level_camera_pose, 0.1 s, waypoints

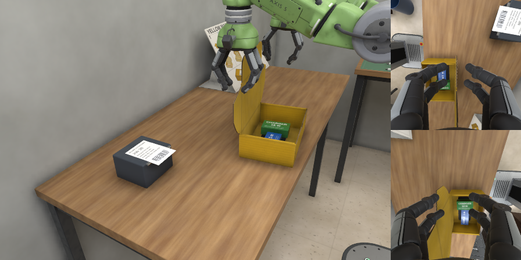R 261 280 971, -9 99 5, 90 10 -42, 57, tips 18 -39 147, 18 33 147, -18 34 147, -18 -33 147. L 90 269 714, 0 100 0, -91 0 42, 34, tips 18 25 146, 18 -24 146, -18 -25 146, -18 25 146. Base. Camera 512, -2 48 87, 100 5 0
R565570493491599505590510458057t500500500i500500500m500500500r500500500 L523567429500600500409500542034t500500500i500500500m500500500r500500500 B500500500

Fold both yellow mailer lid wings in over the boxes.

R554567496500600501591501458034t500515500i500492500m500492500r500508500 L522567429500600501409500542027t500498500i500502500m500502500r500498500
